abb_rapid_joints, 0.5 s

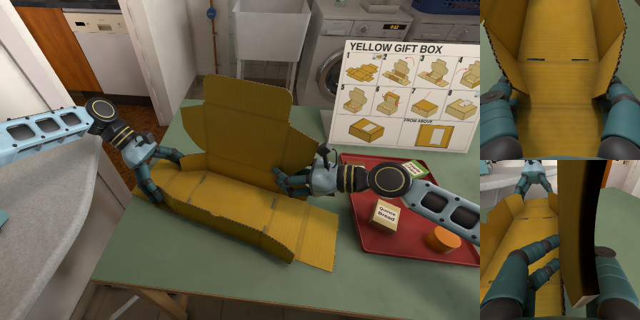R joints 40 65 -57 117 115 -28 39, 473 -80 74, 33 87 -37, 93 -37 -3, 0, tips 19 -5 129, 19 7 130, -19 7 131, -19 -6 130. L joints 92 51 -110 75 143 -75 -11, 488 200 29, -24 -66 -71, -94 34 0, 112, tips 19 65 131, 19 -66 131, -19 -66 131, -19 66 131. Torso joints 593. Base. Head 2 47. Camera 131 2 493, 68 3 -73, 4 -100 0
T_ROB_R: MoveAbsJ [40.2,64.6,-57.2,116.6,114.5,-28.3,38.9], vmax, fine, tool0;
T_ROB_R: g_MoveTo 0.0;
T_ROB_R: Set_thumb [19.0,-4.9,129.4];
T_ROB_R: Set_index [18.6,7.4,130.1];
T_ROB_R: Set_middle [-18.6,6.9,130.7];
T_ROB_R: Set_ring [-18.6,-5.6,130.3];
T_ROB_L: MoveAbsJ [91.7,51.5,-110.3,75.5,142.8,-75.2,-11.0], vmax, fine, tool0;
T_ROB_L: g_MoveTo 111.7;
T_ROB_L: Set_thumb [18.8,65.5,131.4];
T_ROB_L: Set_index [18.6,-65.9,131.4];
T_ROB_L: Set_middle [-18.6,-66.1,130.8];
T_ROB_L: Set_ring [-18.6,66.1,130.7];
Set_torso [592.6];
Set_base [0.0,0.0,0.0];
Set_head [2.2,47.1];

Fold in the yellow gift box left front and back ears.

T_ROB_R: MoveAbsJ [40.7,63.8,-58.0,115.8,113.6,-28.7,39.9], vmax, fine, tool0;
T_ROB_R: Set_thumb [18.6,15.8,116.7];
T_ROB_R: Set_index [18.6,-24.7,108.1];
T_ROB_R: Set_middle [-18.6,-26.1,106.9];
T_ROB_R: Set_ring [-18.6,24.7,108.3];
T_ROB_L: MoveAbsJ [93.3,51.5,-111.1,78.4,140.2,-73.1,-8.0], vmax, fine, tool0;
T_ROB_L: g_MoveTo 45.0;
T_ROB_L: Set_thumb [18.8,36.4,136.0];
T_ROB_L: Set_index [18.6,-21.4,135.3];
T_ROB_L: Set_middle [-18.6,-19.6,134.4];
T_ROB_L: Set_ring [-18.6,19.8,134.3];
